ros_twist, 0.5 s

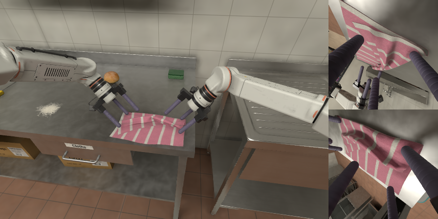R 642 30 928, -12 62 -77, 80 -40 -44, 93. L 650 245 920, -14 -64 -76, 79 39 -47, 99. Camera 140 12 1417, 75 11 -65, 14 -99 0

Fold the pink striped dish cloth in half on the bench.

right_twist: {linear: {x: -0.001, y: 0.000, z: -0.021}, angular: {x: 0.04, y: 0.07, z: 0.03}}
right_gripper: {position: 0.093}
left_twist: {linear: {x: 0.000, y: 0.000, z: 0.000}, angular: {x: 0.00, y: 0.00, z: 0.00}}
left_gripper: {position: 0.100}
